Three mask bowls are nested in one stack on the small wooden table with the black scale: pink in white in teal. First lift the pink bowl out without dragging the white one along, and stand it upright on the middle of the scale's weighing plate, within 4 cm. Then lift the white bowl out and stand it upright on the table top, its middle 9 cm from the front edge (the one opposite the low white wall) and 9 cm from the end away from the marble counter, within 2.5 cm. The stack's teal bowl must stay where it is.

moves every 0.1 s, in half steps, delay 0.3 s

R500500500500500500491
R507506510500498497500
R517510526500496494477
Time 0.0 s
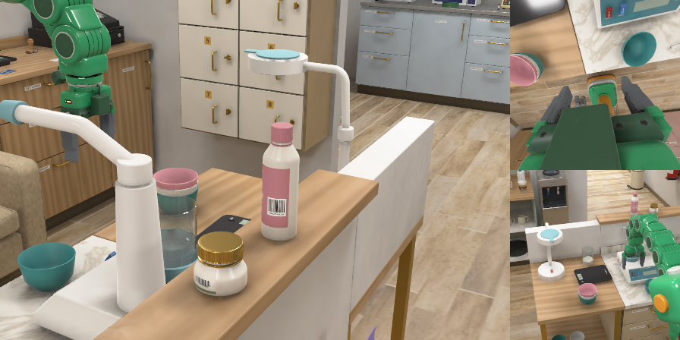C521 R418610555500600500450500413094e361527589

R530516543500494486500
R543520556499490476483
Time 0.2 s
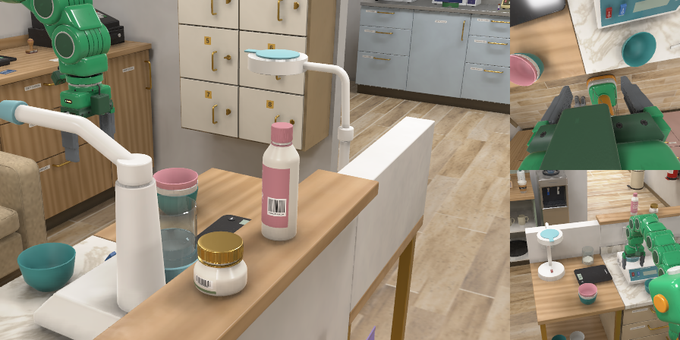C521 R418611555500600500450500413085e361527589

R549524564499488470500
R549522562499486470485
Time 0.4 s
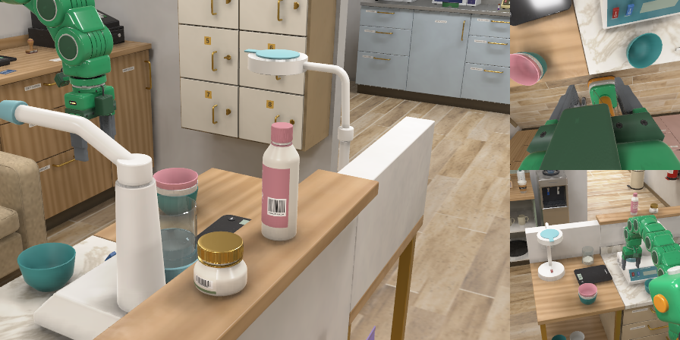C521 R421612559503600500452502412069e361527590

R546522562500486469500
R547522560499486467483
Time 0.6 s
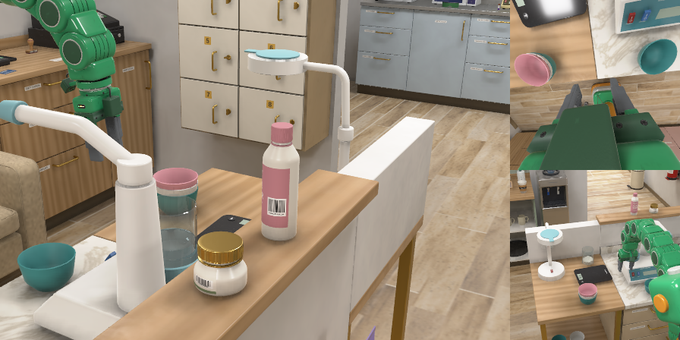C521 R427616567516599500457507410054e359526596

R547526560499486467500
R550528563499484467495
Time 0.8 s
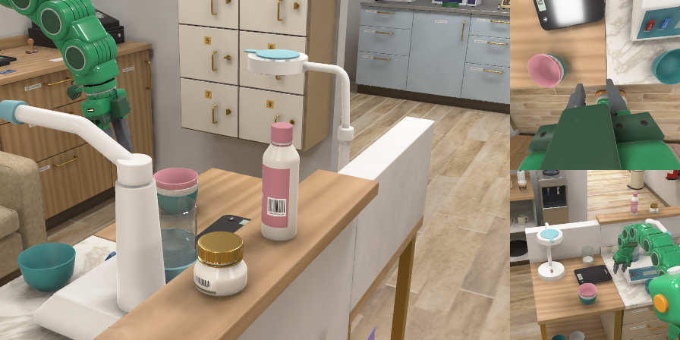C521 R431618572523597501461510408041e358527597

R550534563499486470500
R547538557499490476500
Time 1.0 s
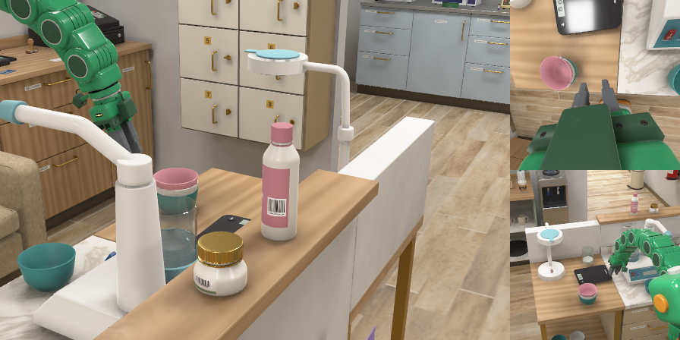C521 R436621578534594502467514407024e356527599

R538538544500494486500
R525530526
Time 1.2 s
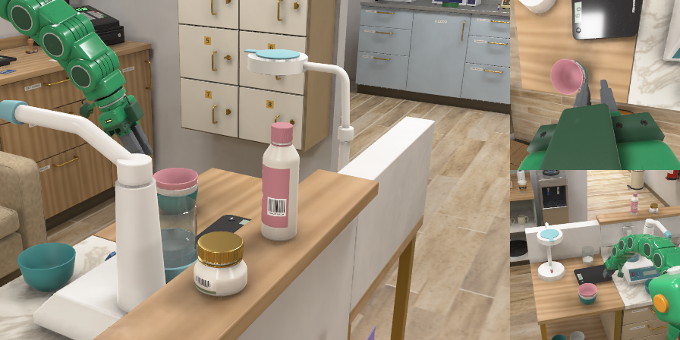C521 R442624585545589504474517405022e355529600

R515520513
R507510507
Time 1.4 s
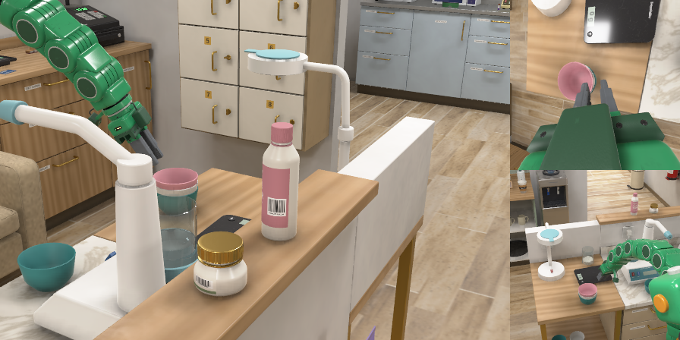C521 R447630592551586505479519404022e358534601

hold
R500500500
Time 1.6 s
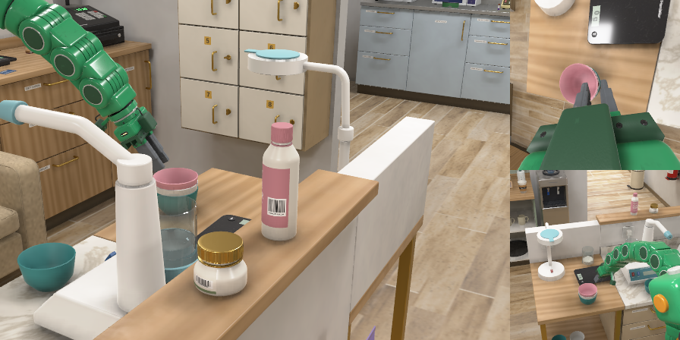C521 R449632593552585506479519404022e359535602

hold
hold
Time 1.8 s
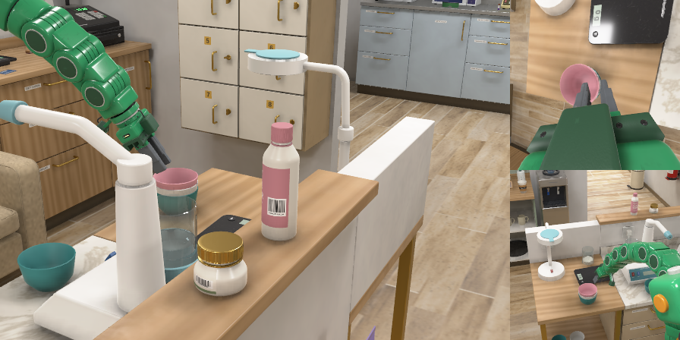C521 R449633594552585506479519404022e360536602

R501502499
R507512499
R511524500
R514534500
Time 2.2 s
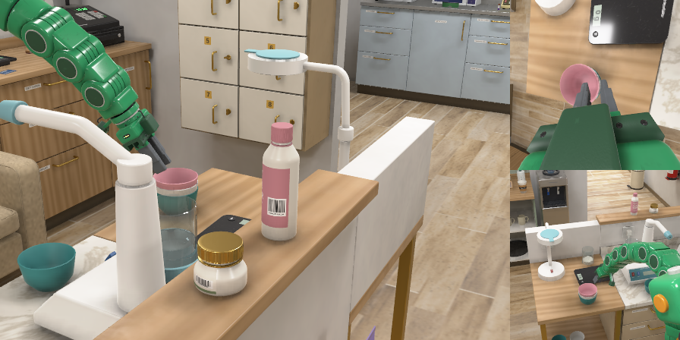C521 R450633594552585506479519404022e360536602

R514540500
R508536503
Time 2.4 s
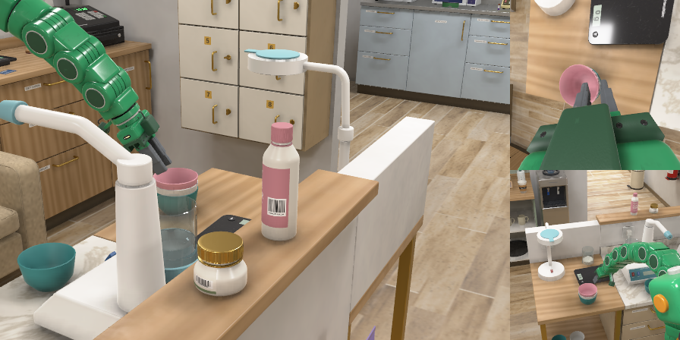C521 R450634593552585506479519404022e361537602

R504526504500500497500
R501514504
